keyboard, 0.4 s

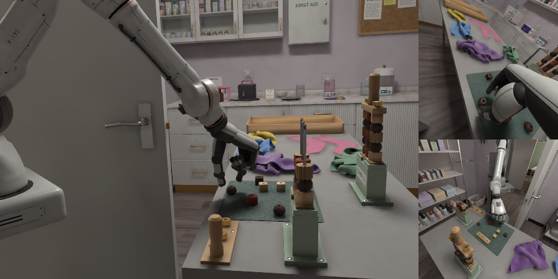R 50 331 1018, -8 99 10, 83 1 56, 24, tips 21 35 177, 22 98 178, 9 62 106, -14 57 94, -30 55 85. Base. Camera 1187, -1 20 98, 100 5 0

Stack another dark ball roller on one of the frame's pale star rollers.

> f5
